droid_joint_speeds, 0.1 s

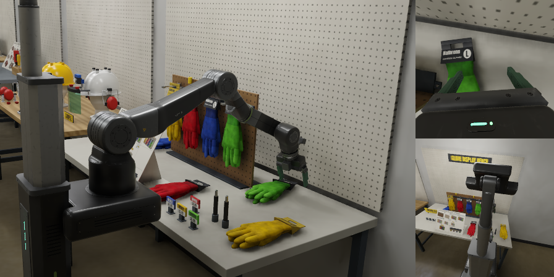R joints -2 80 35 6 45 -16, 860 -15 67, 35 9 -93, 25 -97 0, 103. Torso joints 535. Base. Camera -533 -1320 718, 57 78 -25, 81 -58 4

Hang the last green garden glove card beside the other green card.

[-0.05, -0.18, 0.41, 0.49, -0.52, -0.43, 0.00, 0.000, 0.000, 0.000, 0.00]
